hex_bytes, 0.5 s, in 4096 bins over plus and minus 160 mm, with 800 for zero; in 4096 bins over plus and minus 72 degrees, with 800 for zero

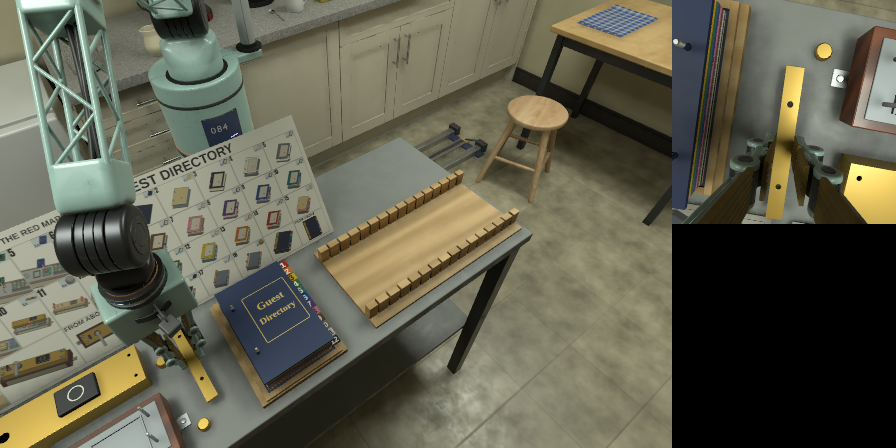R -313 726 330, 0 100 0, -79 0 -61, 21. Base. Camera 1618, -3 74 67, 100 4 0

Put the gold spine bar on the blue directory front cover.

8F6678474808800819FFF800800800
